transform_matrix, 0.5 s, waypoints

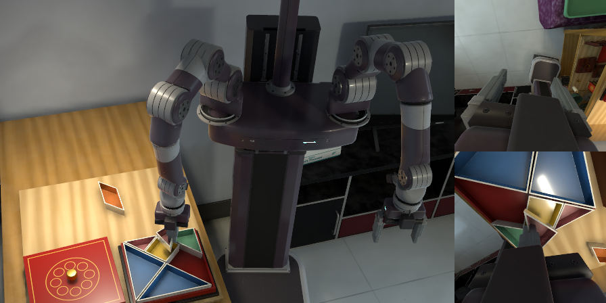R 279 -321 93, -1 -2 -100, -13 -99 2, 2. L 418 276 261, 0 0 -100, 0 -100 0, 94. Base. Camera 1481 -241 1485, -75 4 -66, 2 100 4
right matrix: 0.991 -0.131 -0.008 0.279 -0.131 -0.991 -0.016 -0.321 -0.006 0.017 -1.000 0.093; gripper: 0.002
left matrix: 1.000 0.000 -0.001 0.418 0.000 -1.000 0.001 0.276 -0.001 -0.001 -1.000 0.261; gripper: 0.094
base: 0.000 0.000 0.000

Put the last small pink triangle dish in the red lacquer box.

right matrix: 0.966 0.256 0.015 0.329 0.257 -0.963 -0.076 -0.287 -0.005 0.078 -0.997 0.085; gripper: 0.000
left matrix: 1.000 0.000 -0.001 0.418 0.000 -1.000 -0.001 0.276 -0.001 0.001 -1.000 0.260
